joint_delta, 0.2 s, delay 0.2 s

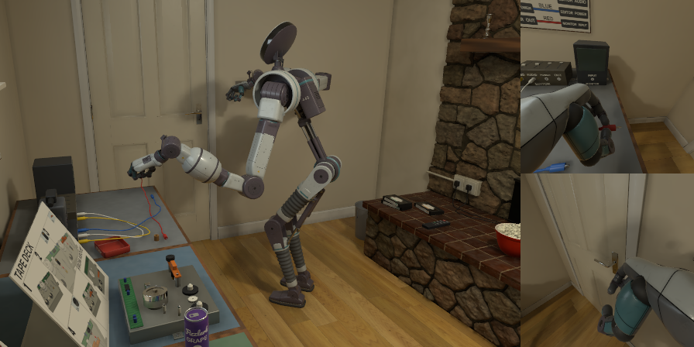R joints 106 96 -73 125 -93 46 -121, 605 -398 1114, 14 56 -82, 96 -26 -1, 14, tips 24 35 133, 26 83 135, 9 55 93. L joints 32 17 46 110 30 -80 29, 595 645 852, 46 -34 -82, -59 -81 0, 0, tips 24 -42 133, 28 -68 136, 8 -56 79. Torso joints 438. Base. Camera -671 2229 1446, 36 -89 -28, -93 -38 1

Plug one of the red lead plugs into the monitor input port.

R500500500501500500501500 L545469445519377497590500t501492497i501507496m500500499 B500500500
